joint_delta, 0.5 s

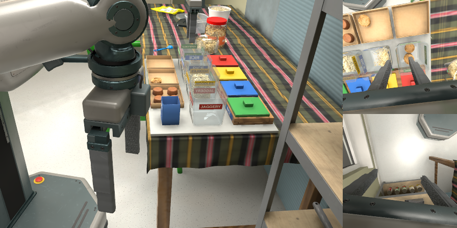R joints 117 65 -103 102 -77 98 -143, 547 -441 245, 0 0 -100, 0 100 0, 128. L joints 112 70 -107 100 -83 91 -135, 553 494 171, 1 1 -100, -27 96 1, 51. Torso joints 596. Base. Camera 682 -825 607, -12 84 -52, 98 17 4

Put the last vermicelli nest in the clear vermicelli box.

R499500500500499499500500 L456480481724462425742500 T501 B500500500
